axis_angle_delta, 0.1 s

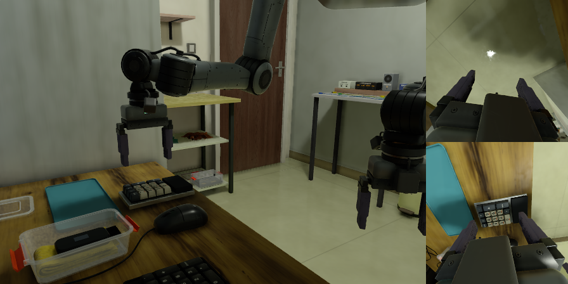R 257 -526 98, 0 0 -100, -70 71 0, 94. L 321 -11 20, 0 0 -100, 0 -100 0, 94. Base. Camera 910 -208 308, -94 -23 -24, -23 97 -1

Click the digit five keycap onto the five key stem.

done
